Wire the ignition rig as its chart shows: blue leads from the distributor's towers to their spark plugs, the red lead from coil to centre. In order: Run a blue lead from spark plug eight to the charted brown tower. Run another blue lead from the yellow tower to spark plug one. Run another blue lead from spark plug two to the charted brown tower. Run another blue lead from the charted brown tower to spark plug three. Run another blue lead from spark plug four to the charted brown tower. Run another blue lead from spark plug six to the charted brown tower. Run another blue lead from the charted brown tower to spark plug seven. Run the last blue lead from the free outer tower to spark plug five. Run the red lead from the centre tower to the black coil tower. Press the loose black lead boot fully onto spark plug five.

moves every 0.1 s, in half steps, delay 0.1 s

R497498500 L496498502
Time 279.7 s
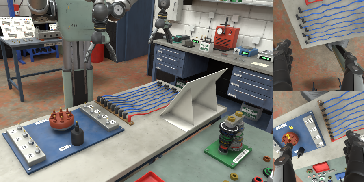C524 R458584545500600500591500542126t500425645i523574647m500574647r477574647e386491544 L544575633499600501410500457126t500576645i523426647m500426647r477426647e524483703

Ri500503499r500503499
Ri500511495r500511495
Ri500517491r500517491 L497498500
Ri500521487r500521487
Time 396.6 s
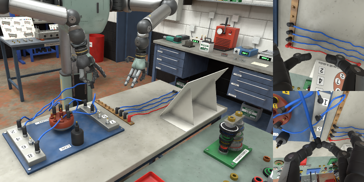C524 R449607519523597502564484575010t500486644i523577645m500514646r477581644e364517503 L511622565500600500555500583031t500525629i523400631m500477631r477398629e550520620

R481502485515582510500
R477504484514582512500
R473506479510578514500e508498499 L499498502
R459516464505560521500e517480500
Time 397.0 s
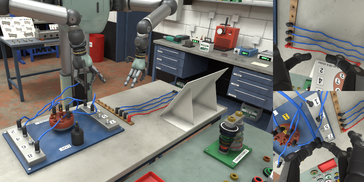C524 R444608515515599501596485522010t500486644i523577645m500514646r477581644e365518502 L511622565500600500555500584031t500525629i523400631m500477631r477398629e550520620

R442528447502540526500e517468500
R430540436499520519500e492484501
R430550436499506509500e469508503
R448556459e477522501
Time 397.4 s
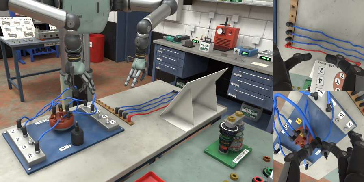C524 R431615503501600500600499496010t500486644i523577645m500514646r477581644e362515503 L512622565500600500555500584031t500525629i523400631m500477631r477398629e550520620

R479550485e494534498
R496530499
hold
hold
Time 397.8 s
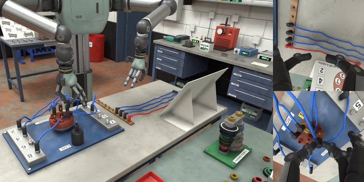C524 R426624499500600500600500496010t500486644i523577645m500514646r477581644e361519503 L511622565500600500555500584031t500525629i523400631m500477631r477398629e550520620

hold
R499500504
R500512510506500499500
R503526517512500501500
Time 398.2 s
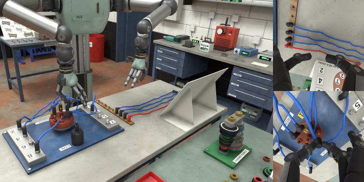C524 R427625500500600501600500496010t500486644i523577645m500514646r477581644e361520503 L511622565500600500555500584031t500525629i523400631m500477631r477398629e550520620

R502530514509500501500
R501530508504500501500
R499530504
R498532503
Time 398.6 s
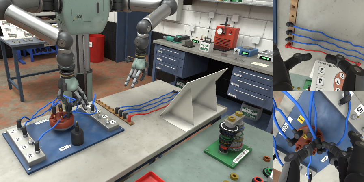C524 R428631502500600506600500496010t500486644i523577645m500514646r477581644e364524503 L511622565500600500555500584031t500525629i523400631m500477631r477398629e550520620

R495530504
R495530504
R495526507
hold
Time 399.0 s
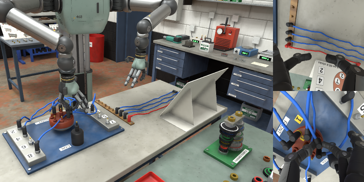C524 R428635501500600506600500496009t500486644i523577645m500513645r477581644e365526503 L511622565500600500555500584031t500525629i523400631m500477631r477398629e550520620

hold
R497514505
R497502505
R495490507
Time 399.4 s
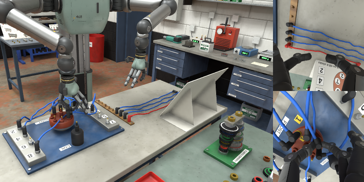C524 R428635501500600506600500496009t500486644i523577645m500513645r477581644e364526503 L511622565500600500555500584031t500525629i523400631m500477631r477398629e550520620

R495488507
hold
hold
hold
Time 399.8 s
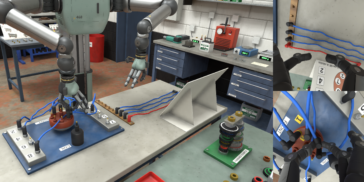C524 R428635501500600506600500496010t500486644i523577645m500513645r477581644e364526503 L511622565500600500555500584031t500525629i523400631m500477631r477398629e550520620

R497494505t500518492m500473486r500499500 L517506521498502499500
R497496505t500506498m500490497r500499500 L537514541
R498496506t500499500m500499500r500501500 L560520564500504500500e525502566
R498492506m500501500r500501500 L577526578500508500500e525500586
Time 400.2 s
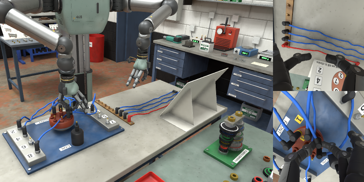C524 R427635501500600506600500496011t500485645i523577645m500514646r477580644e364526503 L517624570500600500556500583031t500525629i523400631m500477631r477398629e553520629

R498472506t500499499 L585528584500510500500
R503448507500496500500m500500499 L587530585500510500500
R522432518500478497500t500496500i500505498m500502499r500504498 L587530585498510499500
R545432536500456497500t500492500i500513493m500506500r500511493e538460495 L589530586498512499500
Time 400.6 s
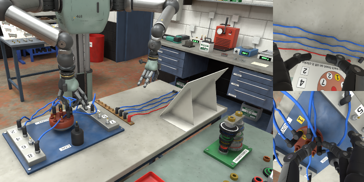C524 R428627503500600506600500500013t500484644i523577645m500515646r477581644e363521503 L536631588500600500562500578031t500525629i523400631m500477631r477398629e557522652

R570458554497436498500t500493501i500514492m500506501r500511493e577468495 L589530586500512500500e499504585
R585490564497426498500i500514492m500505501r500510493e596486499 L587530585500512500500e493502573
R590502567498420496500t500497501i500511493r500511492e606496506 L589530586500512497500e492502568
R585504564498420496500t500498500i500509493r500510492e602496511 L585532584500510497500e490510564
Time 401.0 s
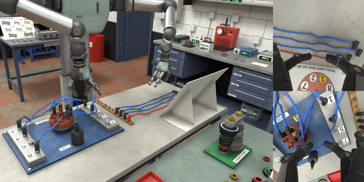C524 R444620514500600504588498547026t500477645i523594636m500521646r477593637e382516502 L555638607500600500569500572031t500525629i523400631m500477631r477398629e556523671

R577504561498420496500i500507494e599496518 L577536578500508500500e488522548
R572504560498422496500r500503497e594494522 L567544569500506500500
R579508562498420496500r500504497 L558554560e498518503
R578518559497422498500 L548558546500502497500
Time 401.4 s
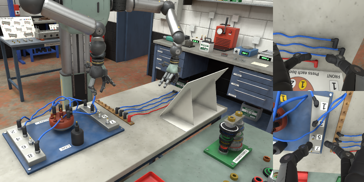C524 R463621528500600503545498589028t500476645i523601630m500522646r477599632e403515507 L572647623499600500573501569031t500525629i523400631m500477631r477398629e554526678

R571542555497426498500r500503497 L537550538
R562564548498434499500 L528536527
R541584536498450499500e568546543 L511520515
R526584523500468497500e551546535
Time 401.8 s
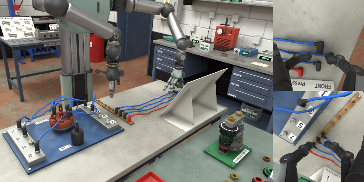C524 R478632539499600501493499600028t500476645i523602630m500522646r477603629e422522517 L580658631500600500573500568031t500525629i523400631m500477631r477398629e554530676

R516574516500484497500e532550527
R509552511e524542522
R504526505
R499506502
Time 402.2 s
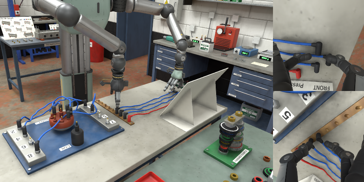C524 R482647542499600500483500598028t500476645i523602630m500522646r477603629e427530521 L580658631500600500573500568031t500525629i523400631m500477631r477398629e554530677

hold
hold
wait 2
R496500499 L496496499
R494500498 L494496498
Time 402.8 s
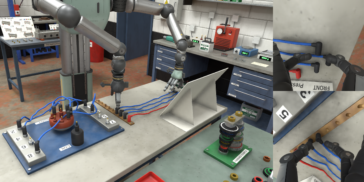C524 R482647542500600500483500599028t500476645i523602630m500522646r477603629e427530521 L580658631500600500573500568031t500525629i523400631m500477631r477398629e554530677

hold
hold
hold
R499510502500498500500t500503500m500497500 L499510502500496500500t500497500i500498498m500503500
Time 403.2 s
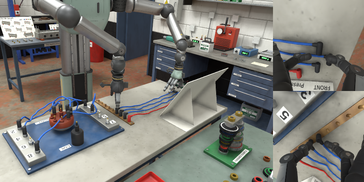C524 R482647542500600500483500599028t500476645i523602630m500522646r477603629e426530521 L580658630500600500573500568031t500525629i523400631m500477631r477398629e554530677

R499524502t500504500m500495500 L499520502500492500500t500495500m500505500
R497528500498498499500t500504500 L498524499500490500500
R497524500t500504500m500495500 L497522498500490500500t500496500i500497497m500505500
R496516502t500504500m500495500 L497514500m500505500
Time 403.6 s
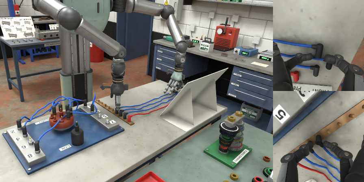C524 R482652542500600500482500598022t500479645i523602630m500518647r477603629e427533522 L580662630500600500570500572023t500522629i523401632m500481631r477398629e555532675

R496506502t500504500m500495500 L497506500t500497500m500505500
R497502500t500504500m500498500 Lt500497500m500505500
R497500500t500504500m500501500 Lt500496500m500505500
Rt500503499m500493497r500499501 Lt500496500m500505500
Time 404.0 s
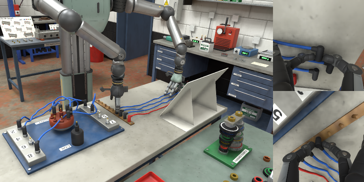C524 R482654542500600499482501598014t500483645i523602630m500515647r477603629e428535523 L580664630500600500568501573014t500518629i523401632m500487631r477398629e555534673

Rt500512495i500496504m500478490r500495504 Lt500496500m500502500
Rt500520490i500494505m500466481r500494505 Lt500499499m500503498
Rt500522488i500494505m500464479r500494505 Lt500495497i500499499m500510495r500504503
R497494500t500523488i500494505r500494505 L497494500t500491495i500502502m500515491r500506505
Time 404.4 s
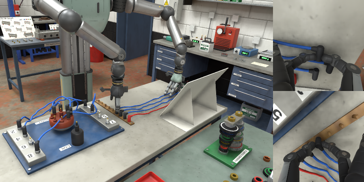C524 R482654542500600500482500598010t500485644i523598633m500513646r477598633e428535523 L580664630500600500568500573011t500516629i523401632m500488631r477398629e555534673

R496476499t500522489i500494505r500494505 L496470499t500490494i500505504m500517490r500506505
R493454495500498500500i500493505r500493505 L491442496i500507505r500506505e501470516
R483430486500496500500r500493504 L470418477t500489494i500506505r500506505e500464522
R473416476500492500500t500519490m500468482r500493504 L447404461i500506504m500517489r500507505
